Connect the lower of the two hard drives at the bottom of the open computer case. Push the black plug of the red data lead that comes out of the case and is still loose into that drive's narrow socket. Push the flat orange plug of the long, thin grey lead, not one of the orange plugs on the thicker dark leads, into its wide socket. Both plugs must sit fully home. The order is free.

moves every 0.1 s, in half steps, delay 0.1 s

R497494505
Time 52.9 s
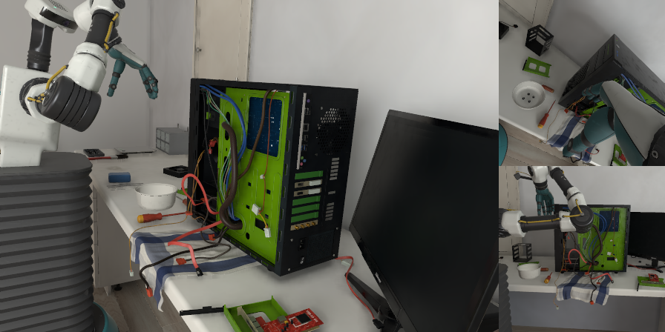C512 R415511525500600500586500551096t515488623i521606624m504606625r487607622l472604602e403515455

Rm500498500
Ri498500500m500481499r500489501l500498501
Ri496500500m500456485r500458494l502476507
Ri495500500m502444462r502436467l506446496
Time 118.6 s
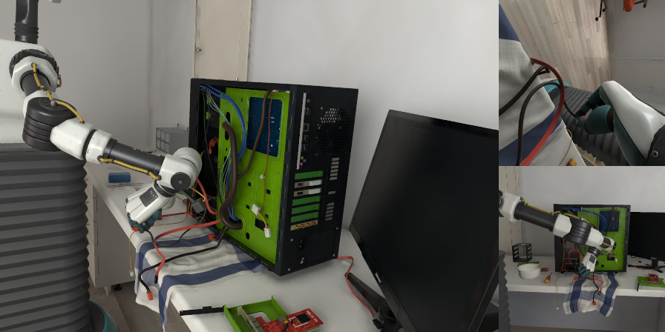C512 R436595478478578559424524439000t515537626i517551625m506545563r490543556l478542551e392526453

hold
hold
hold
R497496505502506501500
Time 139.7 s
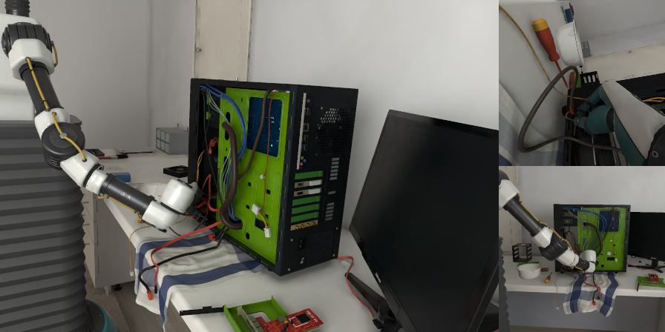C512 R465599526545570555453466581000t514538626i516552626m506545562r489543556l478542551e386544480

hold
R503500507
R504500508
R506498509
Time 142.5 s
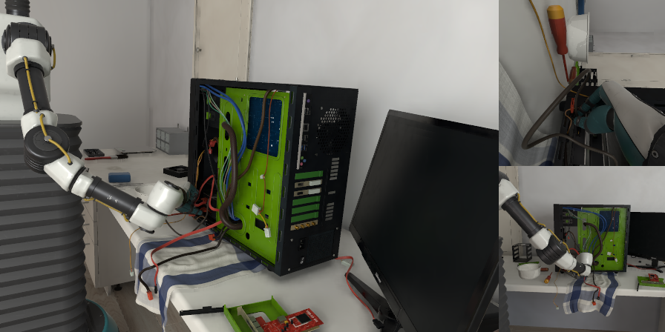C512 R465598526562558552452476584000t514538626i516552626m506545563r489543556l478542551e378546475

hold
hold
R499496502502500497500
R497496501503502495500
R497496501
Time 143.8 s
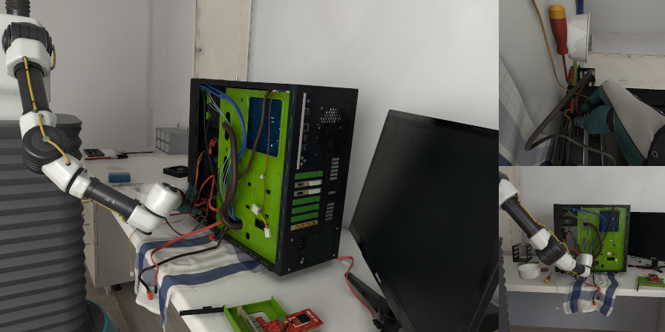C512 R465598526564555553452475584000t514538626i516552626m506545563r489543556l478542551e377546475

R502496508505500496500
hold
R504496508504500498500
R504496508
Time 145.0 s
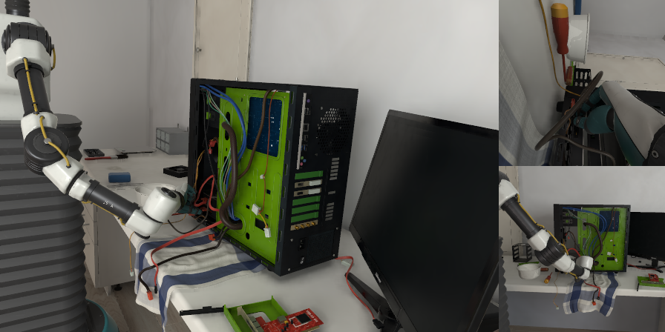C512 R464597527566550557450472582000t514538626i516552626m506545563r489543556l478542551e377547477

hold
R502496504
hold
R499496504497502501500
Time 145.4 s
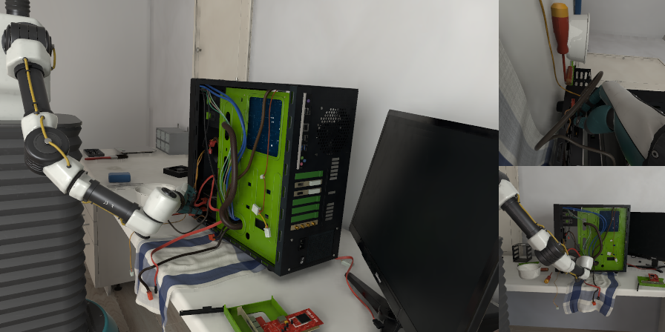C512 R465598526566550557450472582000t514538626i516552626m506545563r489543556l478542551e377547477

R498498503494504501500
R499498502493504503500
R501498498493504503500
R502498497495506504500
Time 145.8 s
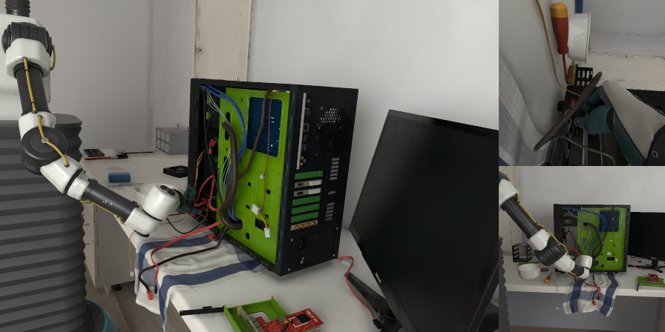C512 R464598526566552554452474584000t514538626i516552626m506545563r489543556l478542551e376547476

R502498497495506504500
R502498497496504502500
R502498497496502502500
R501498498
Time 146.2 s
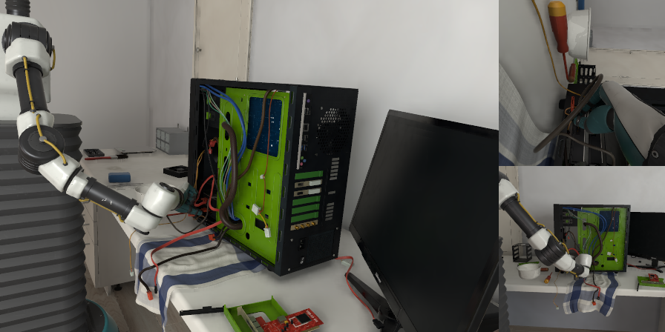C512 R465598525567555550455476586000t514538626i516552626m506545563r489543556l478542551e375546474

hold
R502498501
hold
hold
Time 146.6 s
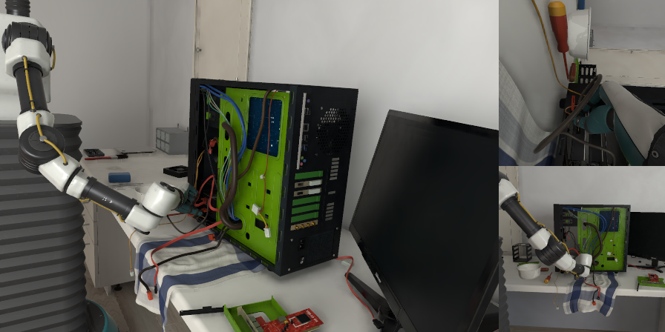C512 R465598525566556550456476586000t514538626i516552626m506545563r489543556l478542551e375546474

hold
hold
hold
R499496502
R499496504503502499500
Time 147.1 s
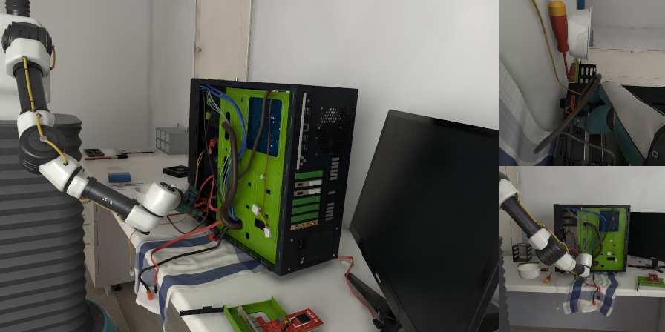C512 R465598525566556550456476586000t514538626i516552626m506545563r489543556l478542551e375546474

R498496506506502499500
R497496508507500500500
R498496506504500501500
R500496507504500501500
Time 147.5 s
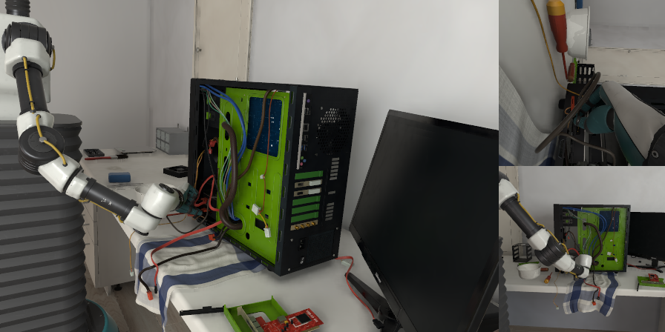C512 R465598526567554551456474586000t514538626i516552626m506545563r489543556l478542551e375546474

R500496507504502501500
R500496507504502501500
R498496506
R498496506503500499500
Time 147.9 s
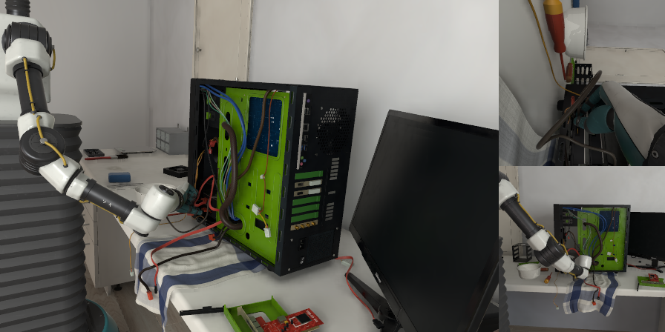C512 R465598527567553552457471585000t514538626i516552626m506545563r489543556l478542551e375547475

hold
hold
hold
hold
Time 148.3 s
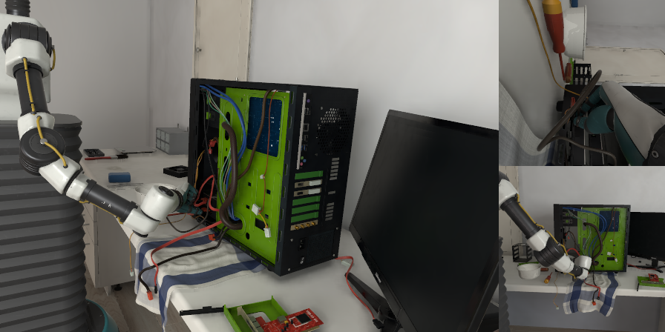C512 R465598527567553553457470585000t514538626i516552626m506545563r489543556l478542551e375547476

hold
R502498504
hold
R503496507
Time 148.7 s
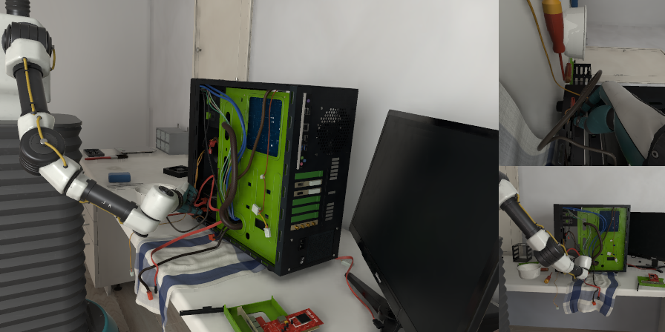C512 R465598527567552553457470585000t514538626i516552626m506545563r489543556l478542551e375547476

R503496507
hold
R504496505
R505496506
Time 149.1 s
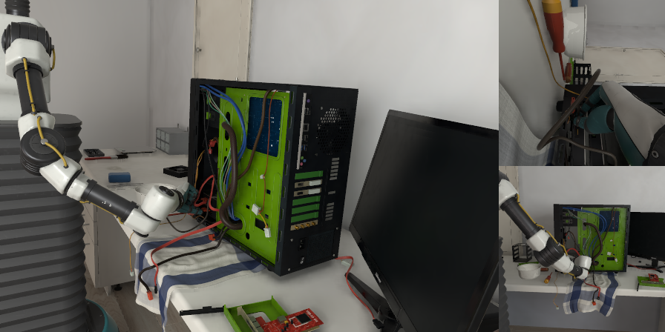C512 R465598527567553553457470585000t514538626i516552626m506545563r489543556l478542551e375547476

hold
hold
hold
R504496508
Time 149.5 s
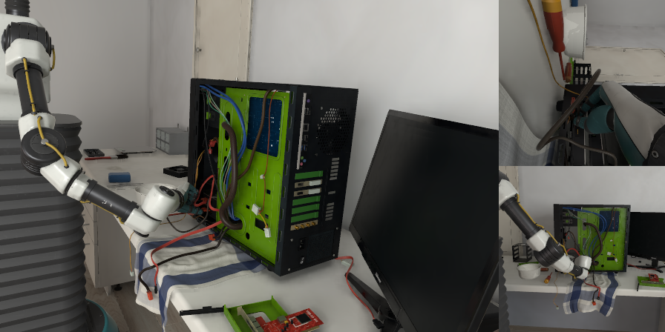C512 R465598527567553553457470585000t514538626i516552626m506545563r489543556l478542551e375547476

R506496509
R509496508
hold
hold
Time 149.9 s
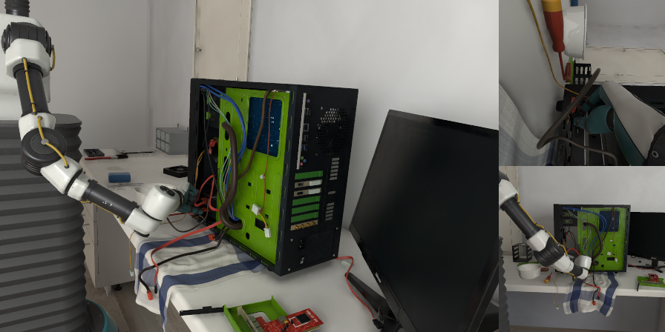C512 R465598527567553553457470585000t514538626i516552626m506545563r489543556l478542551e375547477

hold
hold
hold
R504496508
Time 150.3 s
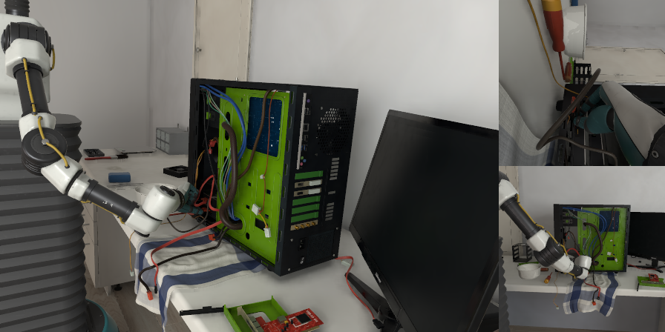C512 R465598527567553553457470585000t515538626i516552626m506545563r489543556l478542551e376547477

R501498506
R501498503
R501496503
R499496502
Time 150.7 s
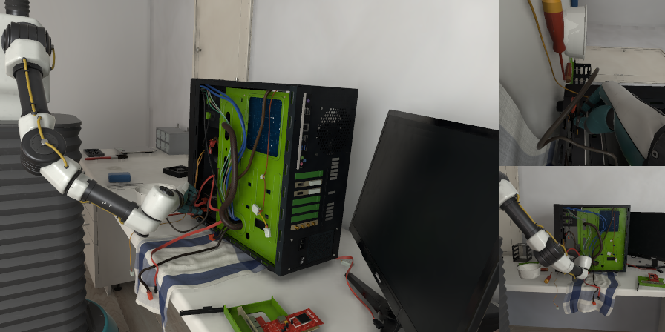C512 R465598527567553553457470585000t515538626i516552626m506545563r489543556l478542551e375547476

R497496501
R496496499
R496498499
hold
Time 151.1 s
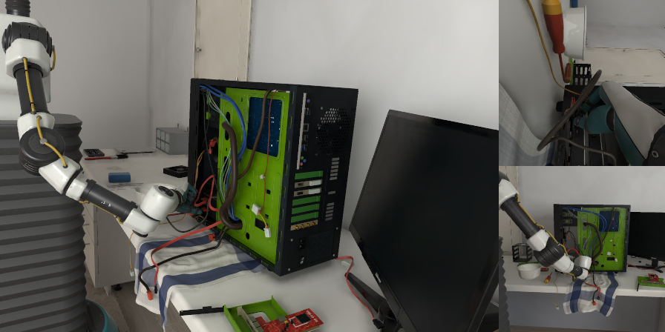C512 R465597527567552553457470585000t514538626i516552626m506545563r489543556l478542551e374547476

R497498501
hold
hold
hold
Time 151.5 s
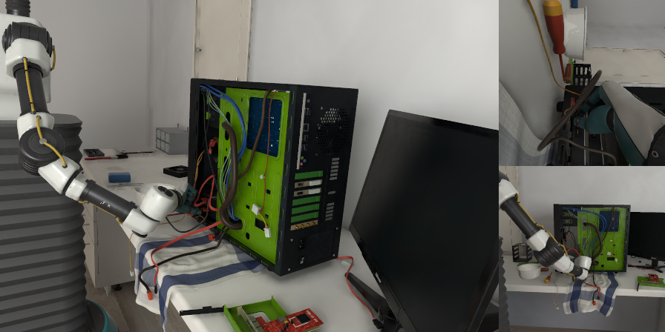C512 R464598527567552553457470585000t514538626i516552626m506545563r489543556l478542551e374547475

hold
hold
hold
hold
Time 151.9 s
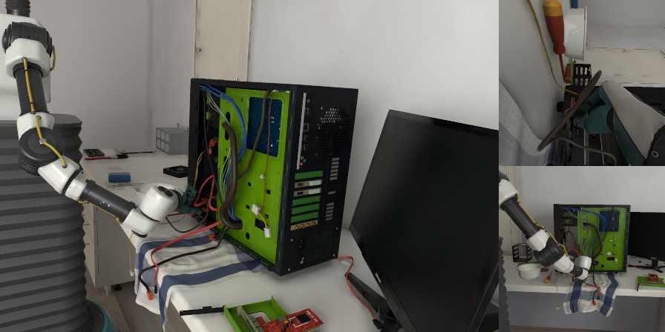C512 R464598527567552553457470585000t514538626i516552626m506545563r489543556l478542551e374547475

R497496501
R496496499
hold
R496496499
hold
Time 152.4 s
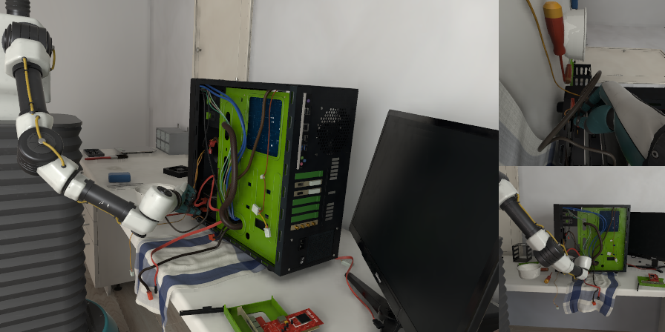C512 R464598526567553553457470585000t514538626i516552626m506545563r489543556l478542551e374547475

hold
hold
hold
hold
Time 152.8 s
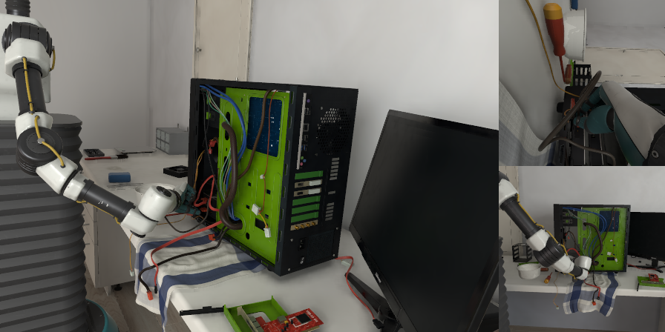C512 R463598526567553553457470585000t514538626i516552626m506545563r489543556l478542551e373547474

R501498503499498502500
R501498503498496503500
R501498503497496505500
R499498504495496504500
R499498504496496502500
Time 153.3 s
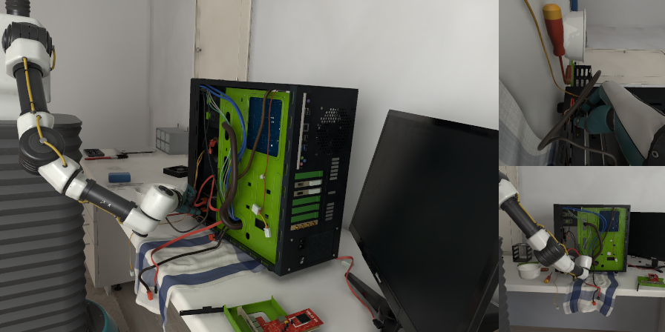C512 R464598526565554553456470584000t514538626i516552626m506545563r489543556l478542551e375547475

hold
R501498503499498502500
hold
hold
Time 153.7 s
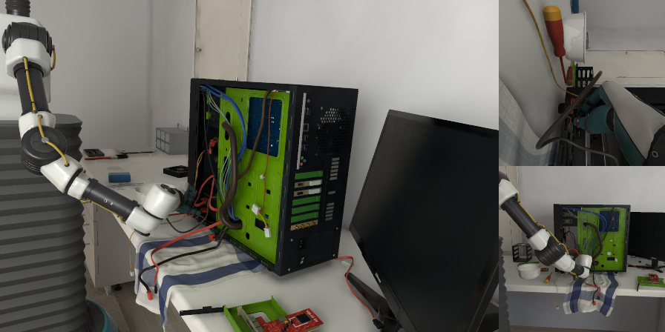C512 R464598527563556554455471584000t514538626i516552626m506545563r489543556l478542551e376546475

hold
hold
hold
hold
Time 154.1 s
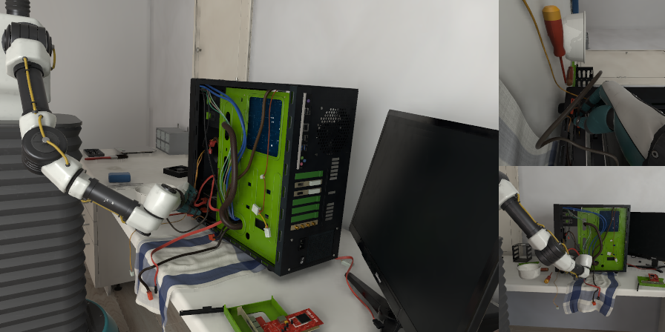C512 R464598527563556554454471584000t514538626i516552626m506545563r489543556l478542551e376546475

R501496503
R502496504
hold
R502496504
hold
